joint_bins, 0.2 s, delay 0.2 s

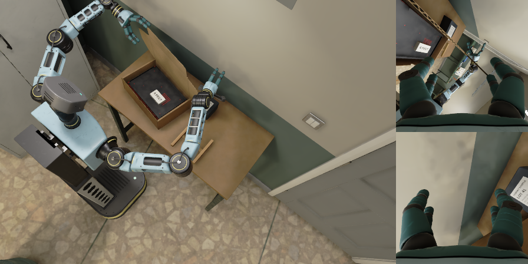R joints 114 63 -106 93 -104 35 28, 683 -307 302, 86 19 -47, -46 -10 -88, 112, tips 19 -66 131, 19 66 131, -19 66 131, -19 -66 131. L joints 102 37 -87 48 -26 80 -41, 619 144 366, 9 -92 -38, 52 -29 81, 99, tips 19 58 131, 19 -57 131, -19 -58 131, -19 58 131. Torso joints 689. Base. Camera -49 -627 1486, 35 17 -92, 62 -77 10

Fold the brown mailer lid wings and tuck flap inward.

128 128 128 127 128 128 128 255 128 128 128 128 128 128 128 128 128 128 128 128 123 136 134 142 125 121 104 228 128 128 128 128 128 128 128 128 128 128 128 128 128 128 128 128
